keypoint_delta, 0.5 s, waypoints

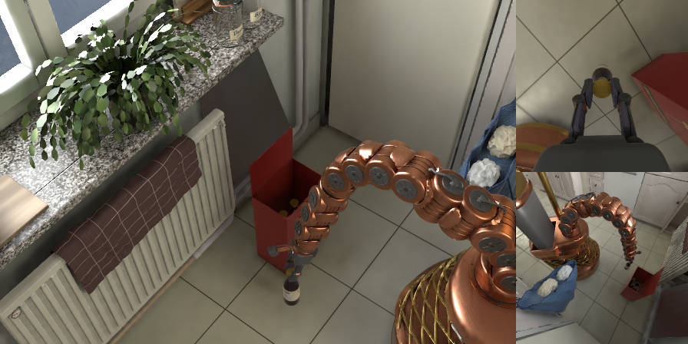R 17 1700 991, -28 96 -9, -27 1 96, 29. Camera 1930, -4 77 63, 100 5 0

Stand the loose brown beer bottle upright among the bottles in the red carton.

R499300508495501522507500465
